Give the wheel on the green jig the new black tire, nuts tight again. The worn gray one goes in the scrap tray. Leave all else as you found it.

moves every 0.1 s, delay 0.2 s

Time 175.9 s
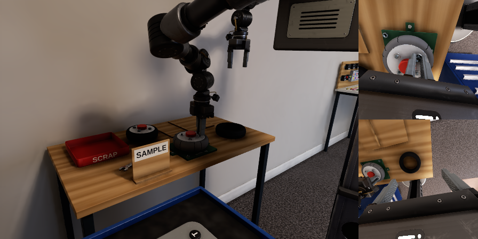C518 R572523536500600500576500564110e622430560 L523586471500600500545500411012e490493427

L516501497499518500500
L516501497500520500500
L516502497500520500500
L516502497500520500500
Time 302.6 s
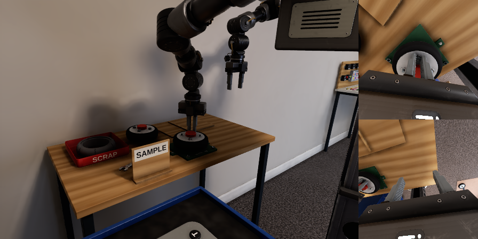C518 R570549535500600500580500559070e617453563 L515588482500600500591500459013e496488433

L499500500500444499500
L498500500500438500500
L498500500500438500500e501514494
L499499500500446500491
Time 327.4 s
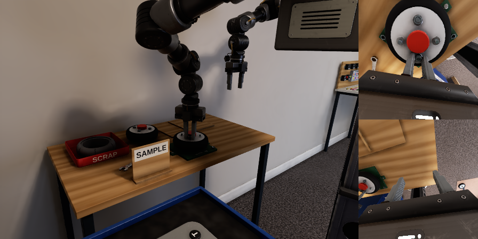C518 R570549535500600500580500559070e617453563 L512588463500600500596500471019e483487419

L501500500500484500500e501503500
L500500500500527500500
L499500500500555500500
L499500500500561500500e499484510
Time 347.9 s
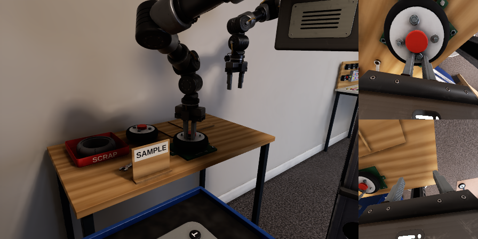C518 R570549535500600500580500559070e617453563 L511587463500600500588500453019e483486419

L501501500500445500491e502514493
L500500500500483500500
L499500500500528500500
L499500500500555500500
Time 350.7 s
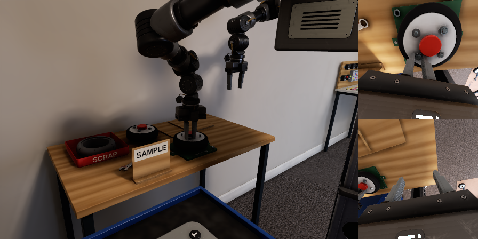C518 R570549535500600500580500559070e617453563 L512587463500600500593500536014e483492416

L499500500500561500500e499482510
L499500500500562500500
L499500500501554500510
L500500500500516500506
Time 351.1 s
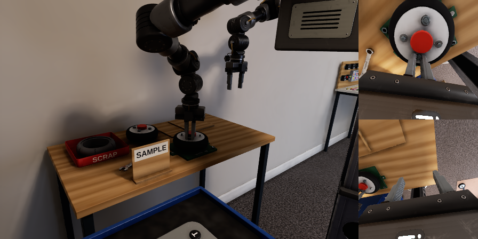C518 R570549535500600500580500559070e617453563 L512587462500600499598500479013e483489418

L500500500500473500500
L501500499500446500500e500513492
L501500499500439500500
L501499500500438500500
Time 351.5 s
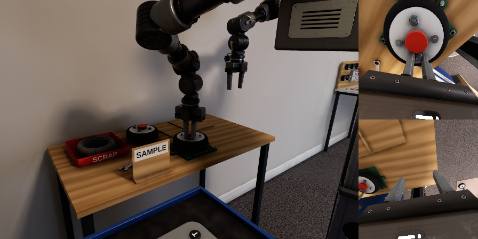C518 R570549535500600500580500559070e616453563 L511587463500600500593500462019e483487419

L501500500500445500491
L500500500500483501500e501503499
L499500500500527501500
L499500500500555500500
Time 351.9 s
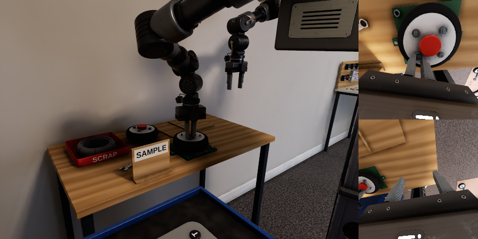C518 R570549535500600500580500559070e617453563 L512587463500600500595500530013e483493416

L499500500500561500500e498483509
L499500500500561500500
L499500500500558500500
L499500500500539500500
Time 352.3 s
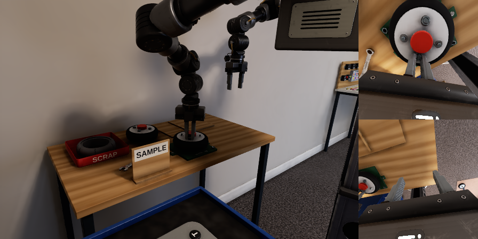C518 R570549535500600500580500559070e617453563 L512587463500600500595500469013e483488418

hold
hold
hold
hold
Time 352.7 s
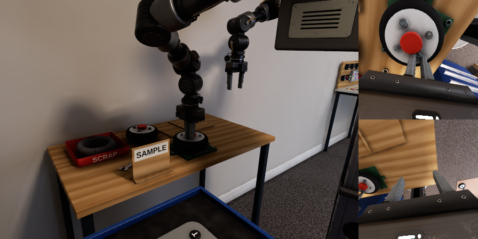C518 R570549535500600500580500559070e616453563 L511587463500600500572500431013e483484420

hold
hold
L500501500
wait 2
L500501500500477500506
L501501499500454500500e500511494
L501501499500440500500
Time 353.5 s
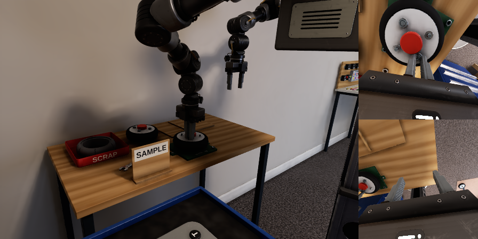C518 R570549535500600500580500559070e617453563 L511587463500600500573500432013e483484420

L501499500500440500500
L501499500500439500500
L501500500500446500491e502513493
L501501500500484500500
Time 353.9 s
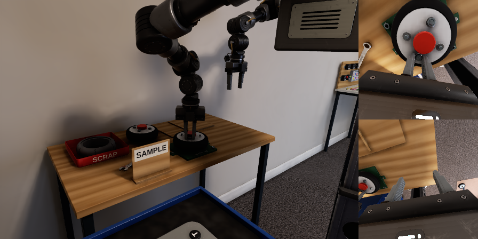C518 R570549535500600500580500559070e617453563 L512588463500600500600500502019e483490417

L500500500500527500500
L499499500500555500500
L499499500500561500500e498481510
L499499500500562500500
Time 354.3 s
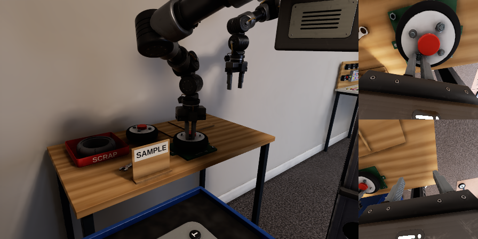C518 R570549535500600500580500559070e617453563 L512588462500600500600500510013e483492416

L499499500500557500506
L499499500500531500500
L499499500500503500500
L500500500500484500500
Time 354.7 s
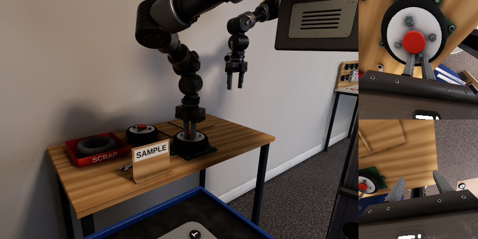C518 R570549535500600500580500559070e617453563 L511588463500600500578500438019e483486420

L500500499500479500500
L501500499500479500500
L501500500500477500500
L501500500500464500500e501507497
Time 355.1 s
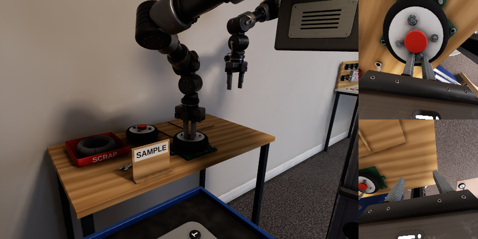C518 R570549535500600500580500559070e617453563 L511588463500600500588500452019e483486419

L501500500500450500500
L501500499500442500500
L501501499500446500491
L500500500500483500500
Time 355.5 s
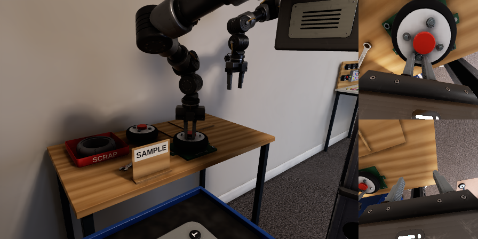C518 R570549535500600500580500559070e617453563 L512588463500600500600500502019e483489418

L500500500500527500500e499491506
L499500500500555500500
L499500500500561500500
L499499500500562500500
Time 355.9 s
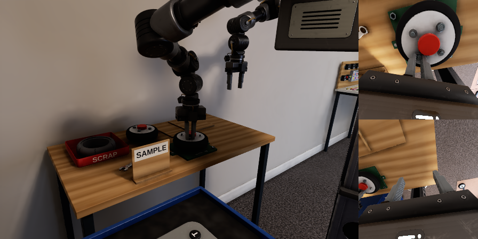C518 R570549535500600500580500559070e617453563 L512588462500600500600500510013e483492416

L499499501500557500510e500483510
L499499500500531500506
L500500500500494500500
hold
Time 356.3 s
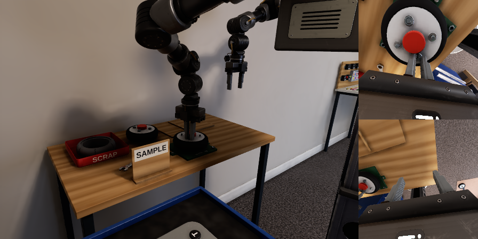C518 R570549535500600500580500559070e617453563 L511588463500600500578499437013e483486420

hold
hold
hold
L501488500
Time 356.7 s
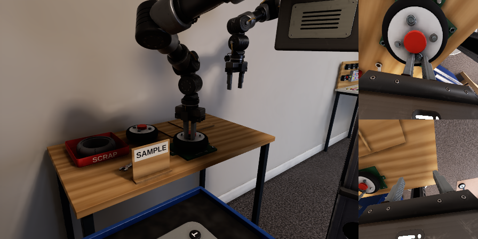C518 R570549535500600500580500559070e617453563 L511588463501600500585499447019e483486419

L503478500500503500500
L511479503500515500500
L521490504500527500504
L529497507500536500500
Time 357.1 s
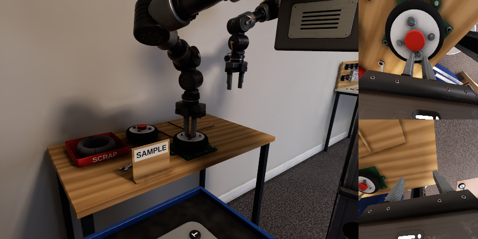C518 R570549535500600500580500559070e617453563 L512584463500600500584500446019e482484419

L531500508500539501500
L533501508500541500500
L532501508500541500500e520494525
L531501508500540500500e521493525
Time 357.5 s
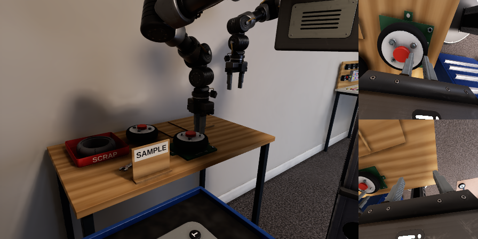C518 R570549535500600500580500559070e617453563 L523581465500600500549500413023e486481426

L530504507500539500500e522496523
L524517505500530500500e521508516
L516531504500520500500
L507534502500509500500
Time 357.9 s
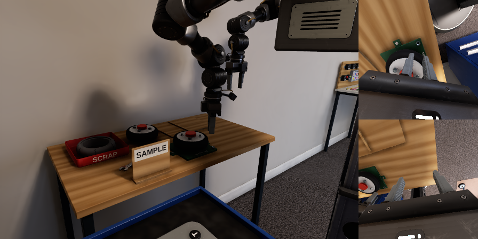C518 R570549535500600500580500559070e617453563 L535583468500600500498500400023e494479436

L502528500
L499516499e502515495
L500506499501500500500e499509495
hold
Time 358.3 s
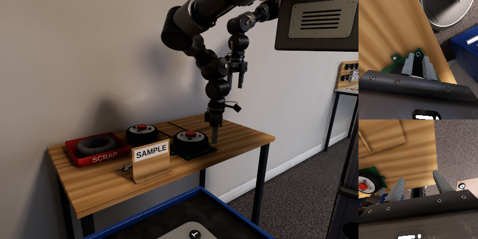C518 R570549535500600500580500559070e617453563 L537594469500600499485499401023e500487438

hold
L500500500
hold
hold
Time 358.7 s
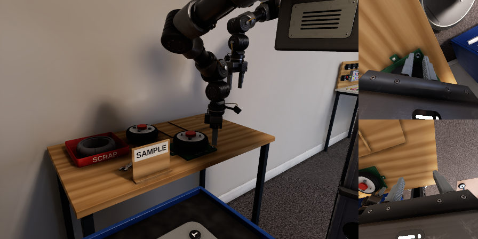C518 R570549535500600500580500559070e617453563 L538595469500600500485500401023e500489437

L500499500
L500499500
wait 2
L500506500
L500512500
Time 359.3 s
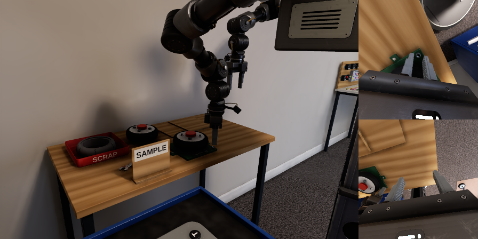C518 R570549535500600500580500559070e617453563 L538595469500600500485500401023e500489437

L500514499
L500512499e503512496
L500507500e501509496
hold
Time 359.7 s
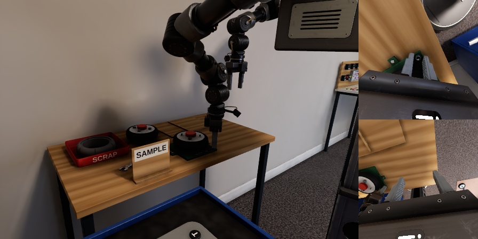C518 R570549535500600500580500559070e617453563 L538598469500600500485500401023e501492436

L500500500
hold
L500500500500500500477
hold
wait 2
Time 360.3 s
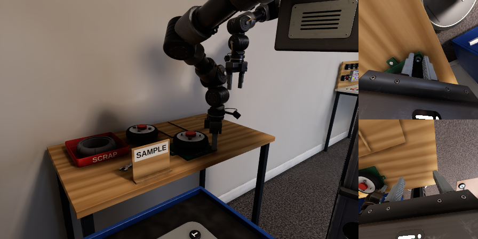C518 R570549535500600500580500559070e617453563 L538600469500600500485500401023e502494435

hold
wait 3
L500487500
L500473500
L498456500500498500500
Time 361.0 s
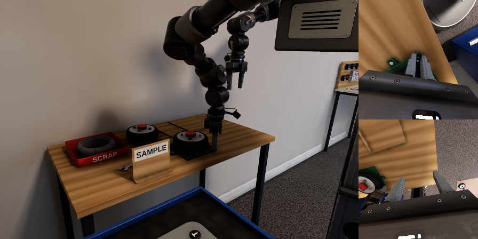C518 R570549535500600500580500559070e617453563 L538600469500600500485500401012e502494435

L496452499500496500500
L490463501500490500500
L483482502499484500500
L479495503499480499500e491494494
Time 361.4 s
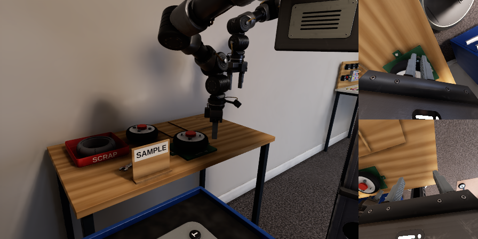C518 R570549535500600500580500559070e617453563 L537586469500600501488501401012e497485436

L477499504500479500500e491497492
L479499504500480500500
L482500503500481500500
L485500502500485500500
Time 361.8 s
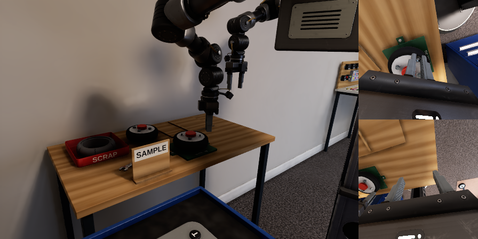C518 R570549535500600500580500559070e617453563 L530581470500600500511500401012e493481433

L489500502500489500500
L494500501
L497500500500498500500
hold
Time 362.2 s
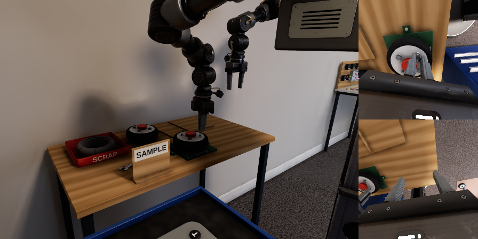C518 R570549535500600500580500559070e617453563 L524581471500600500532500405012e490482430

hold
L501499500
L501503500
L501510500
L500514500
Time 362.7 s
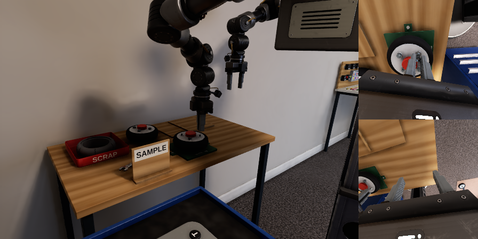C518 R570549535500600500580500559070e617453563 L523581471500600500534500406012e490482430

L500513500
L500508500
hold
hold
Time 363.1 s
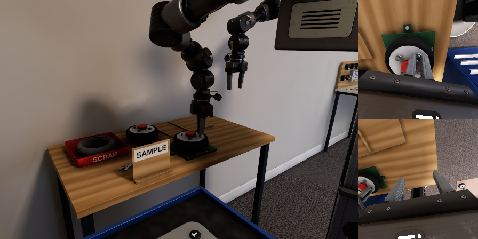C518 R570549535500600500580500559070e617453563 L523586472500600500534500406012e491485430

L500500500501520500507
L500500499500541500500
L500500499500554500500e502483510
L500500499500555501500
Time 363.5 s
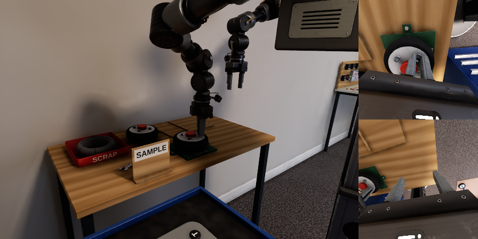C518 R570549535500600500580500559070e616453563 L523586471500600500527500404012e491485430

L500500499500555500500
L500500499500548500510e501494503
L500501500500512500506
L500501500500471500500
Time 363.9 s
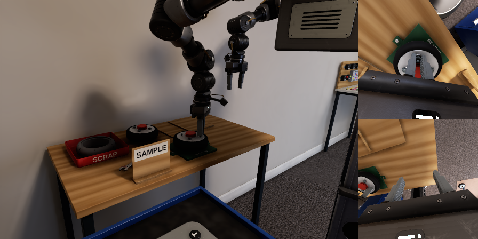C518 R570549535500600500580500559070e617453563 L523586471500600500456500410013e492479434

L499501501500444500500
L499501501500439500500
L500501501500438500500
L500501501500446500491
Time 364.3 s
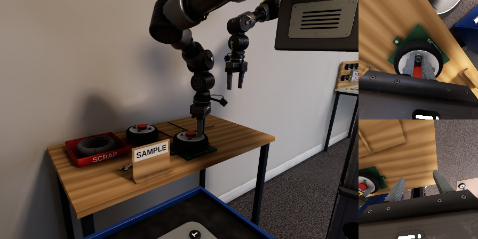C518 R570549535500600500580500559070e617453563 L523587471500600500462500408018e492483432

L500500500500484500500
L500501499500526500500e500491505
L501501499500555500500
L500500499500562500500
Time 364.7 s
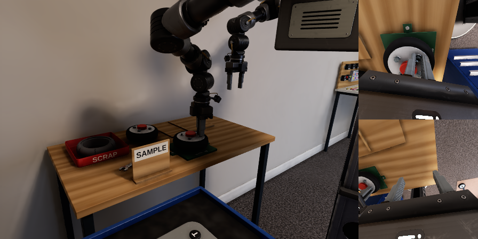C518 R570549535500600500580500559070e617453563 L523587471500600500534500406014e491489428

L500500499500563500500
L499500499500554500510
L500501500500515500505e501494503
L500501500500473500500
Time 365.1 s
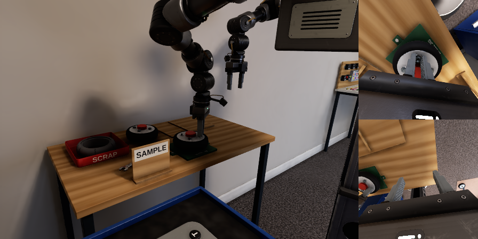C518 R570549535500600500580500559070e617453563 L523587471500600500459500409014e492483432

L501501501500445500500
L500500501500439500500
L499500501500438500500e499517491
L499501501500446501491
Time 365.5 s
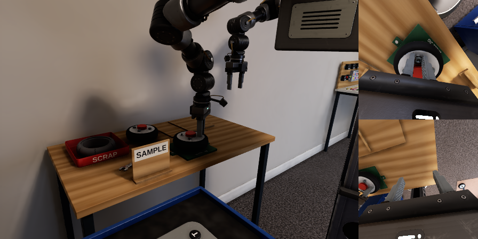C518 R570549535500600500580500559070e617453563 L523587471500600500462500407019e492484431

L500501500500484501500
L501501499500527500500
L501501499500555500500
L500501499500562500495e501481510
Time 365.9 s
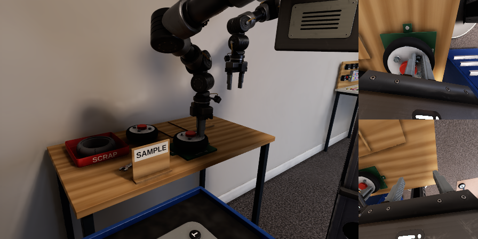C518 R570549535500600500580500559070e617453563 L523587471500600500534500406014e492489429

L500501499500562500500
L499501499500555500510
L500501500500516500504
L500500500500473500500
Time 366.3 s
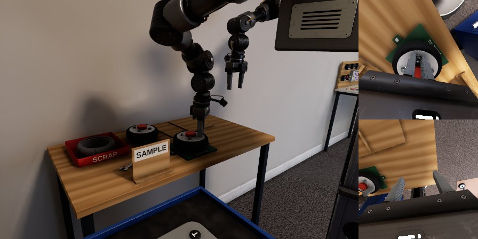C518 R570549535500600500580500559070e617453563 L523587471500600500460500408014e492483432

L500500501500445500500e498515491
L500500501500439500500
L500500501501439500500
L500500501501445500492
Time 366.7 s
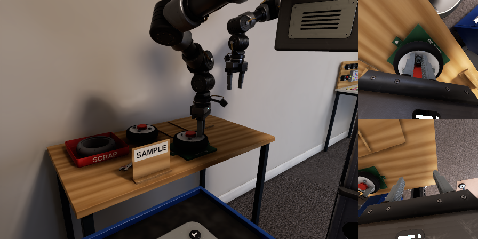C518 R570549535500600500580500559070e617453563 L523587471500600500472500404018e492484431

L500500500500483500500e499503498
L500500500500527500500
L500500499500555500500
L500500499500561500497
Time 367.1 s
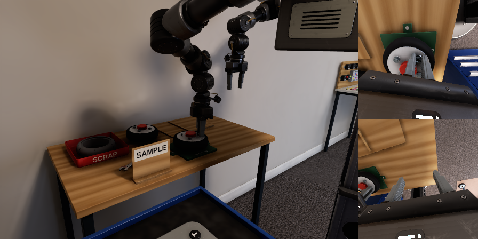C518 R570549535500600500580500559070e617453563 L523587471500600500536500407014e491490428

L500500499500561500497e503479512
L499500499500559500497
L499500499500539500497
hold
